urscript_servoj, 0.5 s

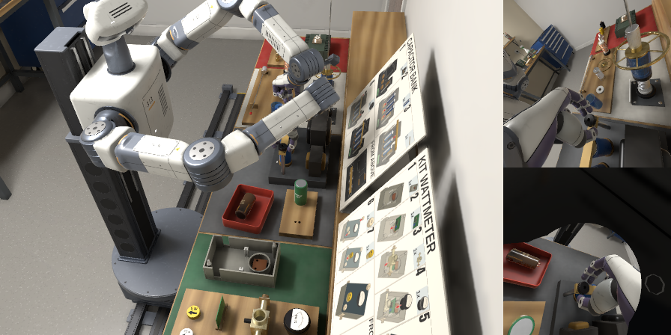R joints 100 20 -87 66 133 -109 -101, 524 -82 145, 1 1 -100, -92 40 0, 30, tips 15 24 124, 24 69 126, 6 70 125, -10 40 66, -22 39 59. L joints 128 5 -133 73 135 -109 172, 523 120 143, 0 0 -100, 60 -80 -1, 30, tips 16 -24 124, 24 -69 126, 6 -69 125, -10 -40 66, -21 -39 59. Torso joints 547. Base. Camera 673 -1025 986, -18 70 -69, 98 19 -7
servoj([1.7428, 0.3572, -1.5167, 1.1470, 2.3159, -1.9107, -1.7644]) # right
rq_move(174) # right
set_thumb([0.015, 0.024, 0.124]) # right
set_index([0.024, 0.069, 0.126]) # right
set_middle([0.006, 0.070, 0.125]) # right
set_ring([-0.010, 0.040, 0.066]) # right
set_little([-0.022, 0.039, 0.059]) # right
servoj([2.2256, 0.0787, -2.3225, 1.2823, 2.3562, -1.8988, 3.0068]) # left
rq_move(175) # left
set_thumb([0.016, -0.024, 0.124]) # left
set_index([0.024, -0.069, 0.126]) # left
set_middle([0.006, -0.069, 0.125]) # left
set_ring([-0.010, -0.040, 0.066]) # left
set_little([-0.021, -0.039, 0.059]) # left
set_torso([0.547])
set_base([0.000, 0.000, 0.0000])

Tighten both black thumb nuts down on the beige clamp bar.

servoj([1.7439, 0.3212, -1.5207, 1.1122, 2.2996, -1.9758, -1.8504]) # right
set_index([0.024, 0.070, 0.126]) # right
set_ring([-0.010, 0.041, 0.066]) # right
set_little([-0.021, 0.040, 0.059]) # right
servoj([2.2701, 0.0215, -2.4482, 1.2467, 2.4971, -1.8575, 3.0161]) # left
set_thumb([0.015, -0.024, 0.124]) # left
set_base([0.000, 0.000, -0.0001])
